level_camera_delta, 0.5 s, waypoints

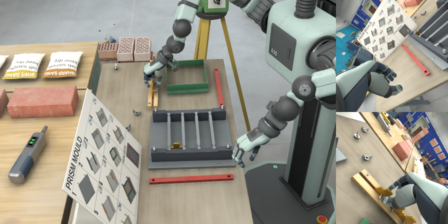R -109 1008 1434, 0 100 2, -100 0 0, 11, tips 12 23 105, 13 56 105, 6 36 62, -8 34 55. L 183 917 912, -1 100 0, 98 1 22, 22, tips 13 -22 105, 17 -57 105, 3 -56 105, -11 -57 102. Base. Camera 1065, -3 63 78, 100 5 0

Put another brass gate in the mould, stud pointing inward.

R500500500500500500489t500510500i501492500m500500500r500500500 L500500500500500500499t500500500m500500500r500500500 B500500500
